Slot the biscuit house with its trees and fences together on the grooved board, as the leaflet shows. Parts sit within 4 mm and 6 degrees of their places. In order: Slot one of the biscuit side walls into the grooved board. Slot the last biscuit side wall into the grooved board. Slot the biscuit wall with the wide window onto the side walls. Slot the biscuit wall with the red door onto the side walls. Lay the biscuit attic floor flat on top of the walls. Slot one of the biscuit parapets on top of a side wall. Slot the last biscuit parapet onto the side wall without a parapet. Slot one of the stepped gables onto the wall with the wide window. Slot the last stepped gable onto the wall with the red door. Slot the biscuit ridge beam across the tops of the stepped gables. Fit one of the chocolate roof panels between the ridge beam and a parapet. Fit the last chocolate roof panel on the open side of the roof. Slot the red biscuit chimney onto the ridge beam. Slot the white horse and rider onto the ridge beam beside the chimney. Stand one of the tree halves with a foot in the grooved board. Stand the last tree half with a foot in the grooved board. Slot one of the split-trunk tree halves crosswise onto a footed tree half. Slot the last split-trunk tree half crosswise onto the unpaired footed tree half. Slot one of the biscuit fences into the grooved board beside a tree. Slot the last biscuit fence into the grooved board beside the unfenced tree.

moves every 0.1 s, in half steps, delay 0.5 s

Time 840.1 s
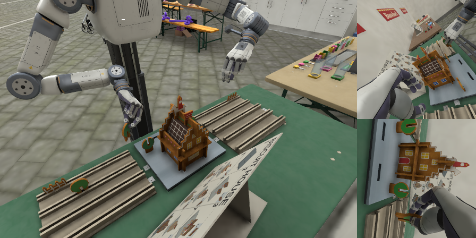C539 R449623391480564426597501475001t514537624i525553626m506555625r490543556l478542551e359581400 L548589418486597482560523577031t515476624i524430625m507430625r490460566l479461560e570545525

R590486546500456500500e564512474
R595486541500456500500t504517494i496489496e573508468
R600486536500458498500e579504463
R601488532500458498500
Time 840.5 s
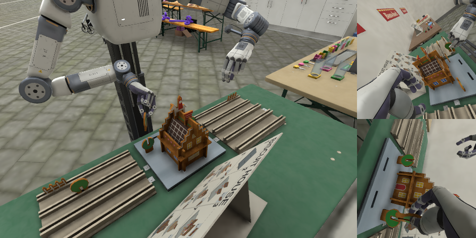C539 R465620404502564423600500503001t514537624i525553626m506555625r490543556l478542551e367586400 L548589418486597482560523577031t515476624i524430625m507430625r490460566l479461560e570545525

R598492529500458498500
R589502525500462498500
R562520517502474499500
R531532507502486500500
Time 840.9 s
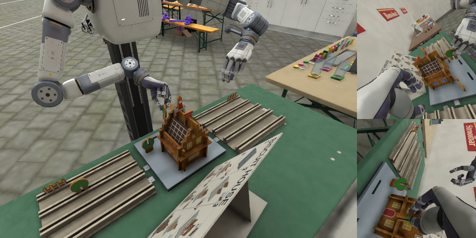C539 R480618412521564426596500527001t514537624i525553626m506555625r490543556l478542551e379589397 L548589419486597482560523577031t515476624i524430625m507430625r490460566l479461560e570545525

R508528502
hold
hold
hold
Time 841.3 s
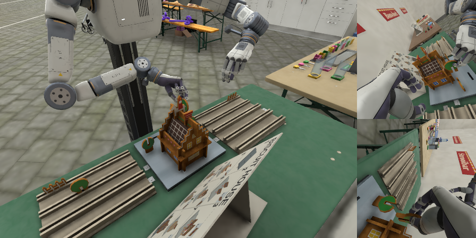C539 R502616419543563435584499555001t515537624i524553626m506555625r490543556l478542551e394588391 L548589418486597482560523577031t515476624i524430625m507430625r490460566l479461560e570545525

hold
R498502500508502500500
R498502501516502500500
R498508501i497488495
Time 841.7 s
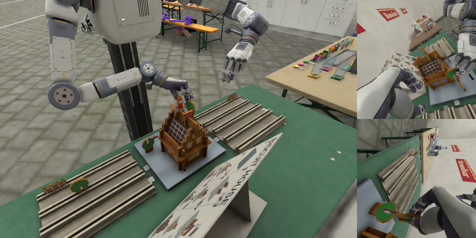C539 R506621421547564439580499560001t515537624i524553626m506555625r490543556l478542551e396588390 L548589418486597482560523577031t515476624i524430625m507430625r490460566l479461560e570545525

R500512500508500500500
R500518500
R500522498
R500532500
R500542500
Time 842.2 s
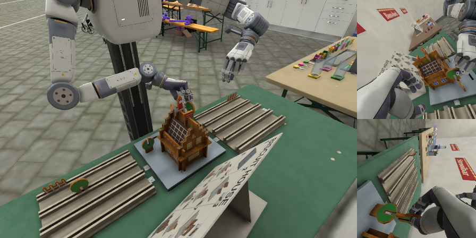C539 R506621421546566441580496559001t515537624i524553626m506555625r490543556l478542551e396588390 L548589418486597482560523577031t515476624i524430625m507430625r490460566l479461560e570545525

R500548502e499508512
R500552500
R500550500
R500548500
